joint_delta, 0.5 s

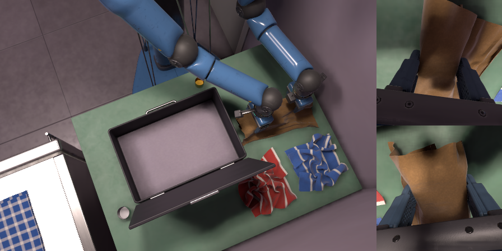R joints -44 33 47 -5 -82 -46, 472 141 47, 4 -8 -100, -100 -2 -4, 72. L joints 13 4 90 -2 -91 -101, 463 311 47, 4 5 -100, 100 2 4, 55. Torso joints 761. Base. Camera 674 -210 1339, -21 8 -97, 37 93 0

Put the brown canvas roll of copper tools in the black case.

R492459657485402502494 L504483605505433489494 B500500500
